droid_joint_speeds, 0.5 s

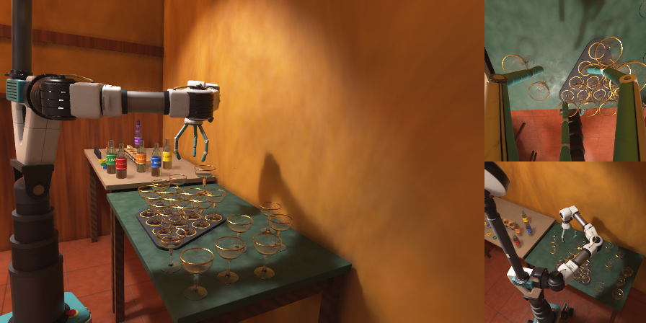R joints 95 35 -84 81 -90 98 5, 592 -120 250, -2 0 -100, -75 -66 1, 104, tips 0 -58 199, 50 29 200, -50 29 200. Torso joints 321. Base. Camera -309 -1207 534, 74 65 -20, 67 -74 7

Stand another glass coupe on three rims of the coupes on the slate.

[-0.10, -0.56, -0.05, -0.55, -0.10, -0.15, 0.08, 0.40, 0.000, 0.000, 0.000, 0.000, 0.000, 0.000, 0.000, 0.000, 0.000, 0.000, 0.000, 0.000, 0.000]
